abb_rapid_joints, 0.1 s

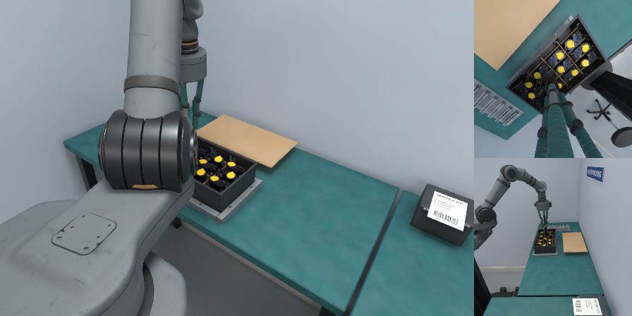R joints -14 -22 36 90 -17 63 20, 539 282 185, 0 1 -100, -1 -100 -1, 21. Torso joints 798. Base. Camera -7 -240 613, 68 45 -58, 57 -82 4
MoveAbsJ [-14.1,-22.4,35.6,90.3,-16.6,62.7,20.1], vmax, fine, tool0;
g_MoveTo 20.6;
Set_torso [798.3];
Set_base [0.0,0.0,0.0];

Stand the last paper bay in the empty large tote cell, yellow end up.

MoveAbsJ [-14.2,-22.6,37.3,91.1,-16.1,59.8,21.4], vmax, fine, tool0;
g_MoveTo 17.3;
